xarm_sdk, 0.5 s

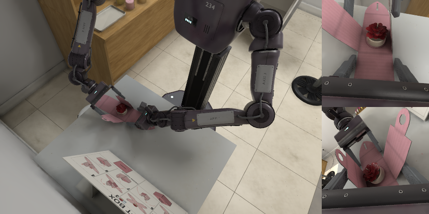R 506 -137 58, -16 85 -50, 89 -10 -45, 110. L 465 -50 15, 15 -76 -64, -98 -19 0, 83. Base. Camera 801 341 938, -43 -31 -85, -65 76 6
right.set_servo_cartesian([506.4, -137.4, 57.8, -137.7, -47.9, 49.8])
right.set_gripper_position(850)
left.set_servo_cartesian([464.6, -49.7, 15.4, -180.0, -50.3, -79.1])
left.set_gripper_position(642)
base.move(0.0, 0.0, 0.0)

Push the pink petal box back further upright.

right.set_servo_cartesian([487.1, -138.2, 89.3, -161.8, -61.6, 79.6])
left.set_servo_cartesian([464.3, -49.6, 12.2, -180.0, -49.9, -79.1])
left.set_gripper_position(621)
base.move(0.0, 0.1, 0.0)
